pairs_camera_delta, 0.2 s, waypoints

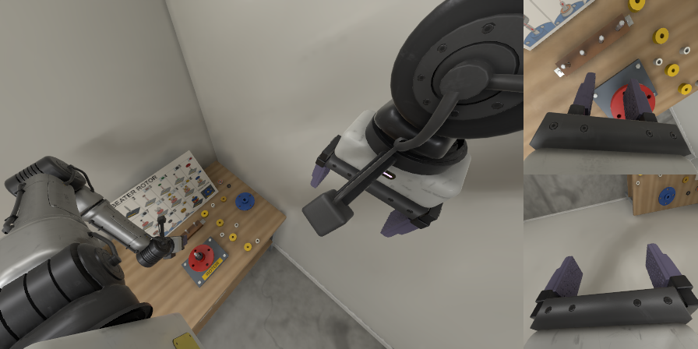R 126 29 242, 0 55 83, -74 -56 37, 94. L -355 283 767, 2 16 99, 99 -10 -1, 43. Base. Camera 960, 0 -55 -83

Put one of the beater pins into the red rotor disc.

R: position x=+0 y=+0 z=+0 | L: position x=-2 y=-26 z=+39 rotation rx=-8.6 ry=-2.3 rz=-3.4 | base forward=+0 left=+0 turn_left=+0.0
